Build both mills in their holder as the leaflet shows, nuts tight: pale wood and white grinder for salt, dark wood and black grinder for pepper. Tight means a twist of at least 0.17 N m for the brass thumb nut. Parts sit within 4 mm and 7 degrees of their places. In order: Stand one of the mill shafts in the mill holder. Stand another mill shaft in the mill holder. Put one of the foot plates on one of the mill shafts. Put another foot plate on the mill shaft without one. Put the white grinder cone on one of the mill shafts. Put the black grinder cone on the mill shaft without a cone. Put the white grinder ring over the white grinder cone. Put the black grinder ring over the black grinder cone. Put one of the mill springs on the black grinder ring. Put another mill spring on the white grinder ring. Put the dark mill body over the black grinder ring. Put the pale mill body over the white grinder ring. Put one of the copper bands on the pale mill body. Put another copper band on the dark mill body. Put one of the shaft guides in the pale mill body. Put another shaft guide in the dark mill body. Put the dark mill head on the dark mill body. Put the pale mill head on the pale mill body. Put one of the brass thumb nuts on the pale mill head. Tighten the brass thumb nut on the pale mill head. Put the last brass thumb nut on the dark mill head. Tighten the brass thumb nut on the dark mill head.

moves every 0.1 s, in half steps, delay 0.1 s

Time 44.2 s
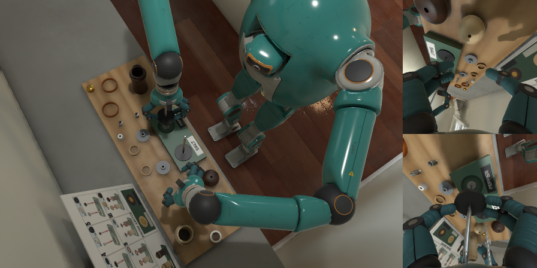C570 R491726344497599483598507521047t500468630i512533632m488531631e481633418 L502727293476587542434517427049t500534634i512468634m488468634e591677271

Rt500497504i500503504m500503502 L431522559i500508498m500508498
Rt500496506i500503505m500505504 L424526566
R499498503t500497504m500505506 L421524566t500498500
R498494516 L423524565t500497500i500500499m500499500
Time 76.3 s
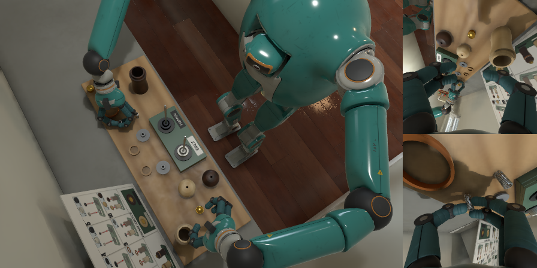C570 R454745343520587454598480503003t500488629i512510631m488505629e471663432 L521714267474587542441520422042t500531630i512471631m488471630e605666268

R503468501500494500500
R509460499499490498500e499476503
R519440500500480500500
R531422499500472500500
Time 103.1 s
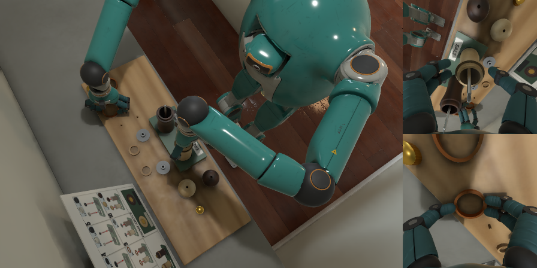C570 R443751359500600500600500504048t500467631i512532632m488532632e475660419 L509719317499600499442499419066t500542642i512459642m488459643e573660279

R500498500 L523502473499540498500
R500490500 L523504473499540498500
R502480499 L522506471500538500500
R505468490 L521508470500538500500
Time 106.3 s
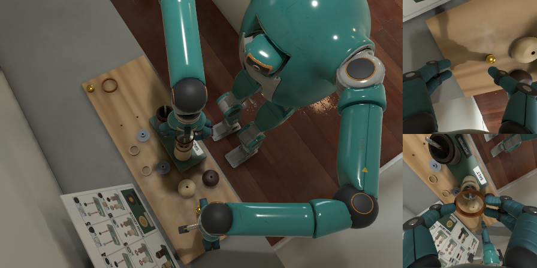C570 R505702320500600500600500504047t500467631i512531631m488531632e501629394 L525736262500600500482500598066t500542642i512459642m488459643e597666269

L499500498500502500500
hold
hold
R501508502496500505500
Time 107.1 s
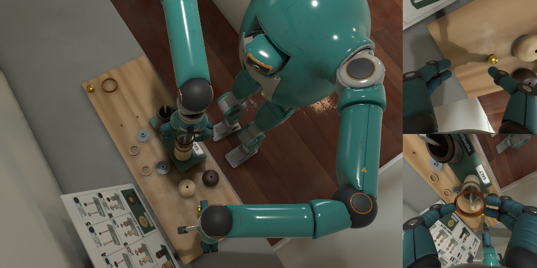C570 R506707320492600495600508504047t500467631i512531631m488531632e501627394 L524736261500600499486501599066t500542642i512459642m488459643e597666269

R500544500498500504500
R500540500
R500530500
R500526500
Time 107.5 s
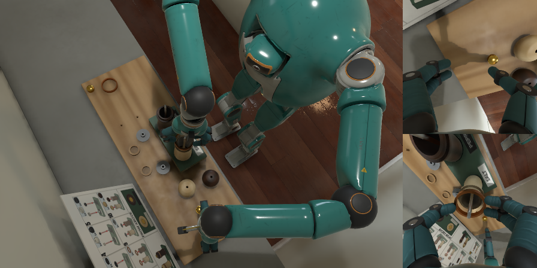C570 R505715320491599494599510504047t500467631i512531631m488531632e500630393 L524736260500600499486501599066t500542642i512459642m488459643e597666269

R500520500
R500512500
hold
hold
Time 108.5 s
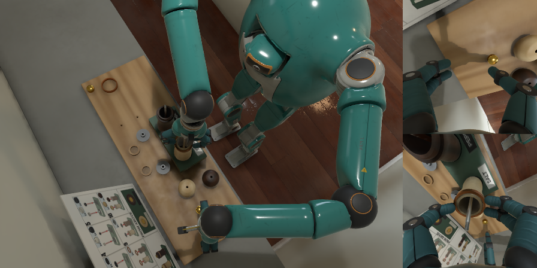C570 R506719320491599494599510504050t500466633i512533633m488533634e500633392 L524736261500600499486501599066t500542642i512459642m488459643e597666269

R499498503t500497505
R500484514e499480513
R499466527i500501501e496464527
R498452542t500499499m500501500e490454540
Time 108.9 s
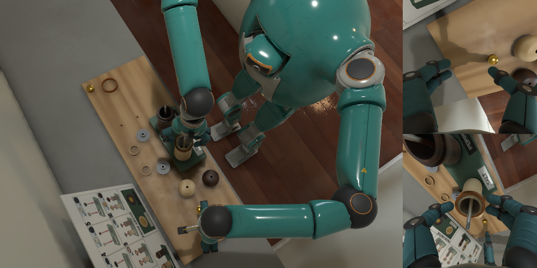C570 R505716322491599494599510504056t500463638i512536638m488536638e499631393 L524736260500600499486501599066t500542642i512459642m488459643e597666269

R496444553t500499499e484452553
R488442563i500501500e481452562
R478444569m500501500e479454574
R456472579e468474578
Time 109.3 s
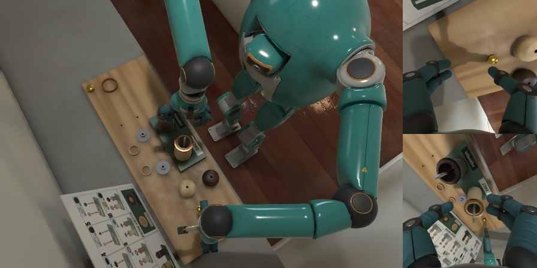C570 R504704334490599494599510504058t500462637i512537638m488537638e497620405 L524736260500600499486501599066t500542642i512459642m488459643e597666269

R433490577e463490579
R419514574e458508578
R416528569e460520567
R414534563502504499500e466522561
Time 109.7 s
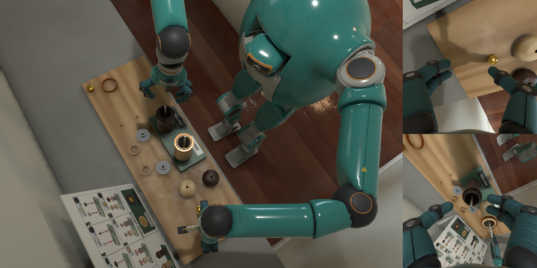C570 R489704351491599494600509504058t500462637i512537638m488537638e488617422 L524736261500600499486501599066t500542642i512459642m488459643e597666269

R415538560502512499500e471526550
R414546558502520496500e471534543
R415548553502524496500e475534535
R415554553504528495500e477536527
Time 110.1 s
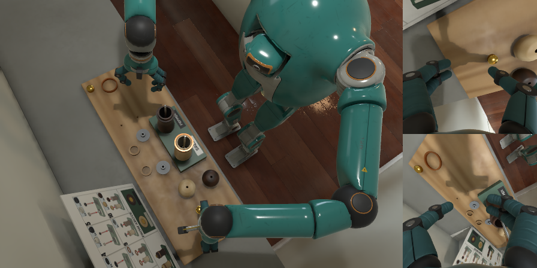C570 R470713364493600496600507493058t500462637i512537638m488537638e481623434 L524736260500600499486501599066t500542642i512459642m488459643e597666269

R416556550504528495500e479538523
R419560548502528496500e479542516
R422562546502528496500e481546515
R427574543501528494500e480554506
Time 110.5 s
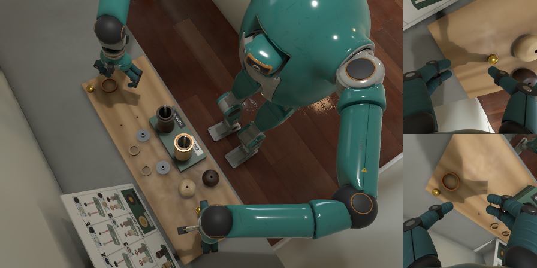C570 R450728377497600500595503470058t500462637i512537638m488537638e475635440 L524736261500600499486501599066t500542642i512459642m488459643e597666269

R435576535499528496500e483554499
R459570525501522497500e487550494
R479550511501514497500e493534493
R492524503500506500500
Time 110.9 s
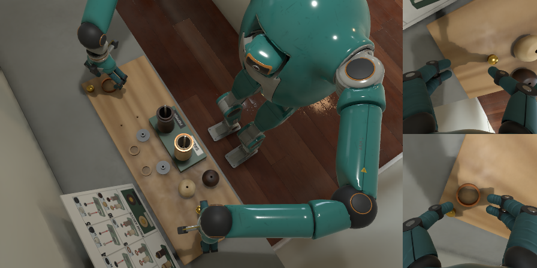C570 R441741382500600500590500455058t500462637i512537638m488537638e472644439 L524736260500600499486501599066t500542642i512459642m488459643e597666269

R499512503500502500500
hold
hold
R502500499
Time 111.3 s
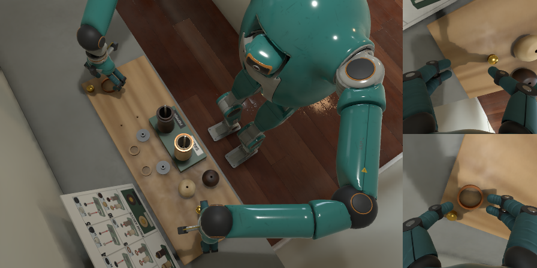C570 R440743383500600500589500454058t500462637i512537638m488537638e472646438 L524736260500600499486501599066t500542642i512459642m488459643e597666269

hold
hold
hold
R500516500t500502497i500499498m500499498
R501534497501500502500t500503499i500498500m500498500
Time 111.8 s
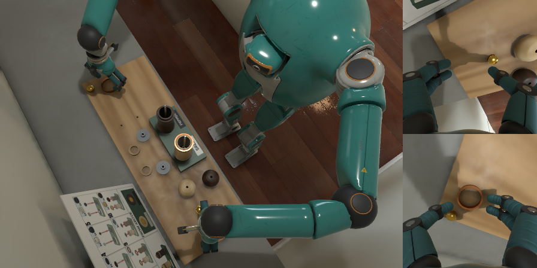C570 R440743382500600500589500454058t500462637i512537638m488537638e472647438 L524736261500600499486501599066t500542642i512459642m488459643e597666269

R502538499t500501498i500498496m500498496
R500530500t500500501i500499500m500499500
R498516501t500502500i500498500m500498500
R500506500t500500501i500500499m500501500
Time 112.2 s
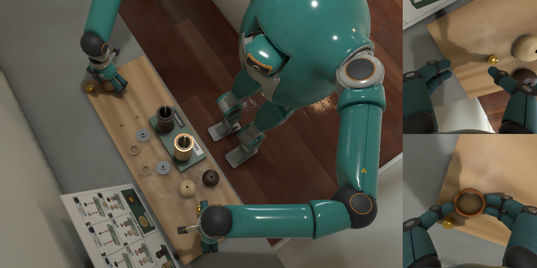C570 R441750382500600501589501454054t500464635i512535635m488535635e471650437 L524736260500600499486501599066t500542642i512459642m488459643e597666269

Rt500502500i500498499m500498499
Rt500505499i500496498m500496498
Rt500506498i500495498m500495497
R502502499m500496498
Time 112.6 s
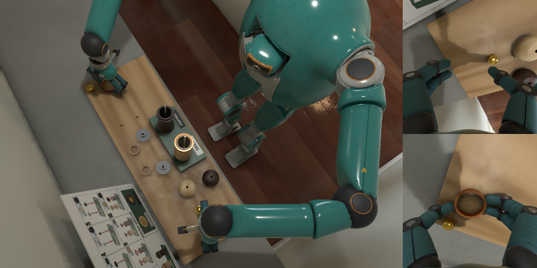C570 R440750383499600501589501454052t500464635i512534635m488534635e471651437 L524736261500600499486501599066t500542642i512459642m488459643e597666269

Rt500506499
Rt500506499
Rt500506498i500497498
Rm500497498
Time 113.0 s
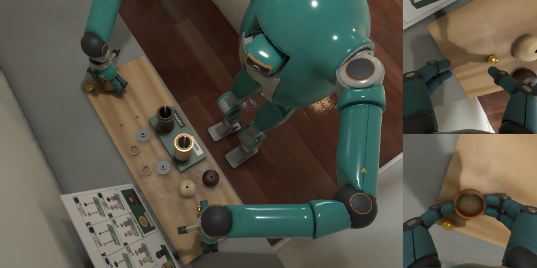C570 R440750382499600501589501454050t500465634i512532634m488532634e471651437 L524736261500600499486501599066t500542642i512459642m488459643e597666269

Ri500496498
R500498500
hold
hold
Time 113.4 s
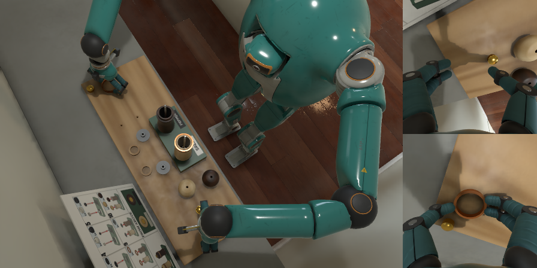C570 R441750382500600501589501454049t500466633i512532633m488532633e471651437 L524736260500600499486501599066t500542642i512459642m488459643e597666269

hold
R500490500 L484494505t500498497i500505495m500505495
R502478499 L465484513t500492492i500512488m500512488
R507462493 L443476530t500489490i500506495m500506495
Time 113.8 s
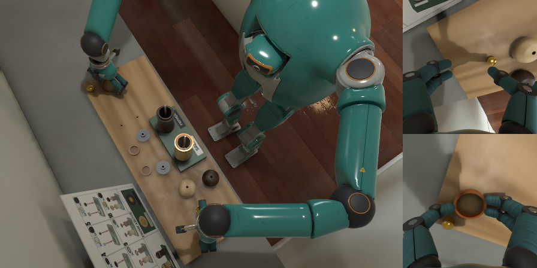C570 R441749382499600500589501454049t500466633i512532633m488532633e471650437 L522735261500600499486501599061t500541640i512462640m488462640e596666269

R520452487e508464497 L427474545t500494498i500500501m500499501
R535438473e513452491 L421478559t500504502i500500497m500500497
R550428463e516450487 L427488567t500500498i500503495m500503494
R558428457e516452485 L435502576t500501495m500503494
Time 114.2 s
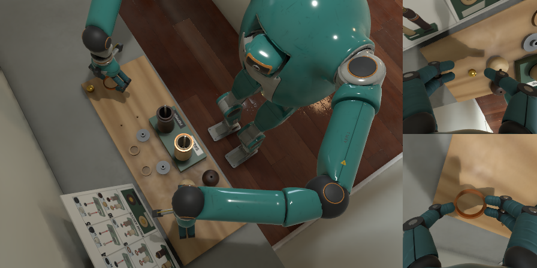C570 R446737378499600500589501454049t500466633i512532633m488532633e473643437 L506730272500600499486501599050t500535636i512467634m488467635e582666274

R562428452e519454481 L444512582t500496494i500502498m500502498
R565430450502492499500e521456477 L452522588
R564428449502484499500e522458476 L462528589
R567434449502476499500e523462473 L474542588t500501502i500502499m500502499
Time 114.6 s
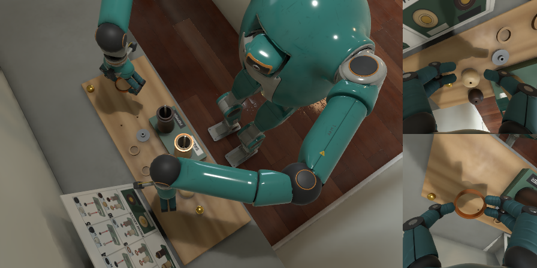C570 R462719366499600501591501459049t500466633i512532633m488532633e479630432 L493734292500600499486501599044t500532629i512470631m488470631e566669283

R565434450500472500500t500506498i500496498 L482544583t500499500i500501500m500501500
R568434446500470500500 L492538565t500498499i500502499m500502499
R570440447500468500500 L498528544t500495497i500503499m500503499
R570446447500468500500e528476458 L501514521t500499499i500499500m500499500
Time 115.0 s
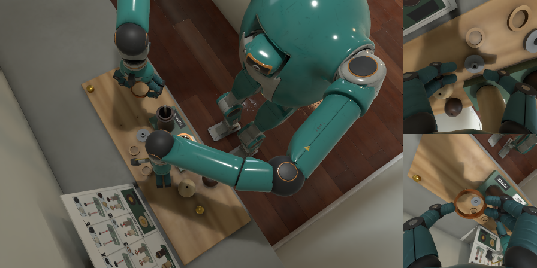C570 R476705355499600501598501480049t500466633i512532632m488532633e484623425 L491742307500600499486501599041t500530629i512472630m488472630e562673287

R569452445500470500500e531476456
R560474453502476499500e525490458 Lt500502501m500498501
R548498464501480497500e515502464
R528512477499486498500
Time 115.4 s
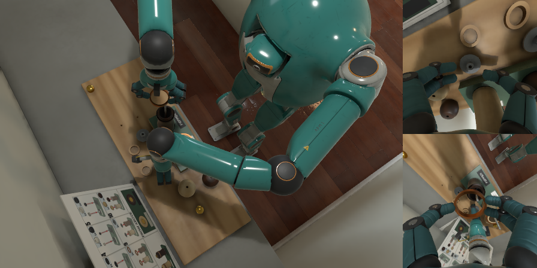C570 R490699344499600501600501500049t500466633i512532632m488532633e489620416 L491743307499600499486501599042t500530629i512470630m488470631e562673287

R511522491500492500500
R503512498498496501500 L497494499
hold
hold
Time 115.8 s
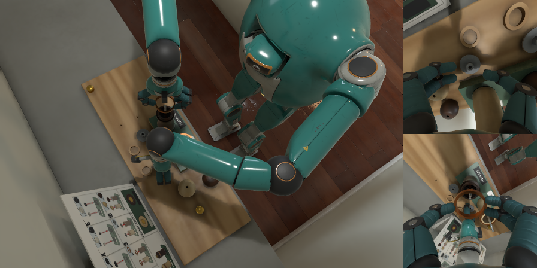C570 R491702343499600500600501504049t500466633i512532632m488532633e489622414 L491743307500600499486501599043t500531629i512470630m488470631e562674287

hold
L500502500
hold
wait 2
R498516501499500498500 L500520500500502500500
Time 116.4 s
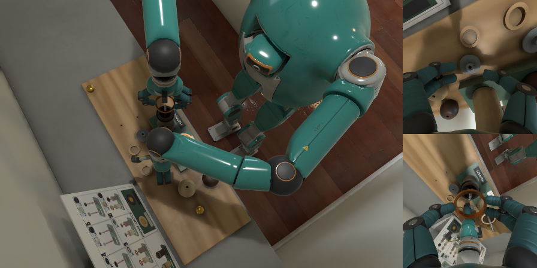C570 R491702343499600500600501504049t500466633i512532632m488532633e489622415 L491743307500600499486501599043t500531629i512470630m488470631e562674287

R498532501496498498500 L501538502501502497500
R497550502 L501542502
R497558499497500499500e491522494 L500532500
R500552500 L500520500
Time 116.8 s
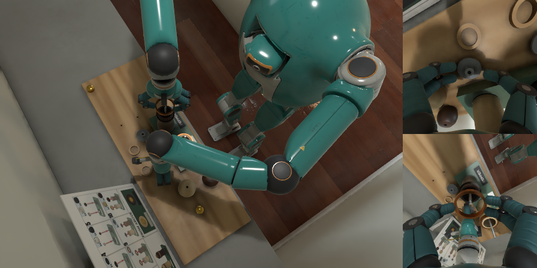C570 R491708343500600499600500505049t500466633i512532632m488532633e487625415 L491749308501600500487500599043t500531629i512470630m488470631e561677288

R502536499
R500528500
R500522500
R501512502
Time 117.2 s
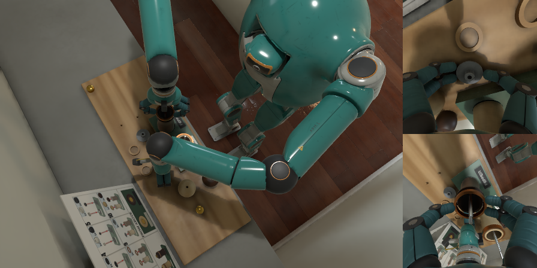C570 R491718343500600498600500504049t500466633i512532632m488532633e485630413 L491752308501600500487501599043t500531629i512470630m488470631e561678289

hold
hold
R499500498t500504498i500497499m500497499 Lt500494500i500504500m500504500
R499502498t500501500i500499500m500499500 Li500505500m500505500
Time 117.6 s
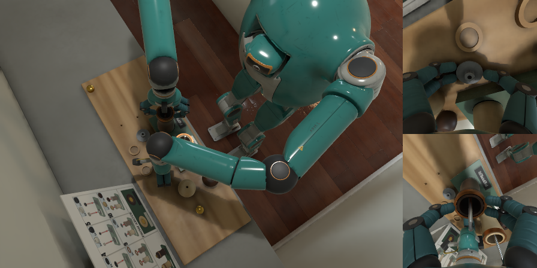C570 R491719344500600498600500504049t500466632i512532632m488532633e485630413 L491752308501600500487501599043t500530629i512470630m488470631e561678289

R500502500t500499501i500501501m500501501 Lm500505500
Rt500498503i500502503m500502503 Lt500501500i500501500m500501500
Rt500497505i500503505m500503505 Lt500499499i500501499m500502499
Lt500497498i500502499m500503498
Rt500499502i500502503 Lt500496498
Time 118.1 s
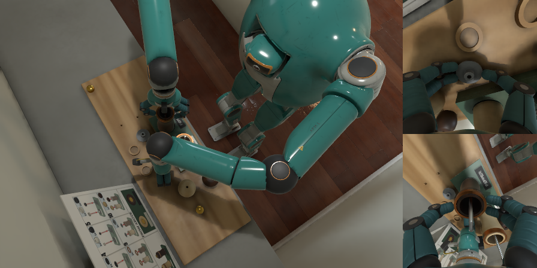C570 R491720343500600498600500504054t500464635i512535635m488535636e485630413 L491752308501600500487501599038t500528630i512473631m488473631e561678289

Rm500501501 Lt500496499i500503500m500503499
Rt500500499m500501500 Li500503499
Rt500499499
R499500503
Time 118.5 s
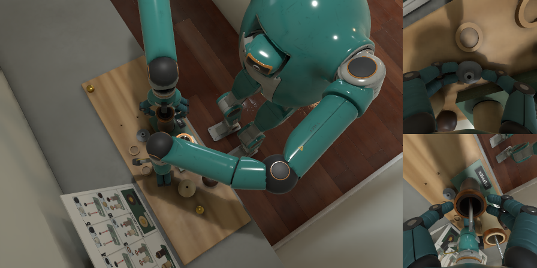C570 R491720343500600498600500504058t500462637i512537638m488537638e485630413 L491752308501600500487500599037t500527629i512473630m488473630e561678289

R499496520
R498490537
R498486552500504500500e493474545
R498484556500508500500e496472548
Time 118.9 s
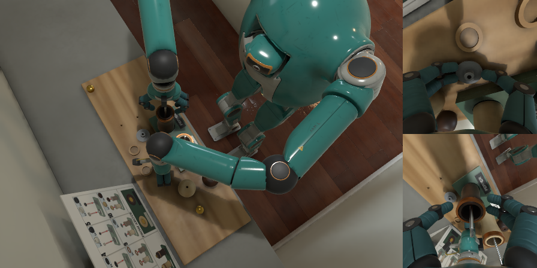C570 R491718349500600498600500504058t500462637i512537638m488537638e484629416 L491752308501600500487500599037t500527629i512473630m488473630e561678289

R498488542500518500500e499478534
R498494523502528499500e500486519
R498496516502534499500e504488507
R497492514500538500500e507484510
